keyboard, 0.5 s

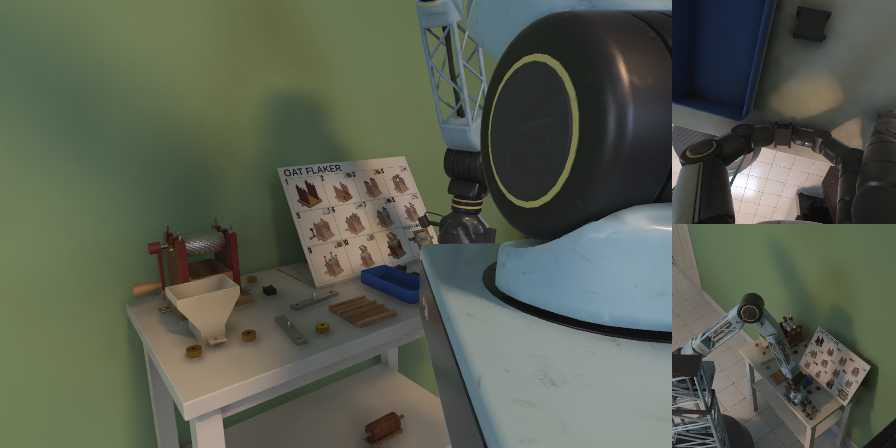R 245 350 875, -7 100 5, 66 1 75, 18, tips 0 -23 158, 30 121 160, 0 18 160, -30 124 158. Base. Camera 1155, -1 22 98, 100 4 0

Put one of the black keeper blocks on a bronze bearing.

> f1 x17 thumb 0 6 -2 index 0 -15 12 middle 0 -8 -4 ring 0 -12 10
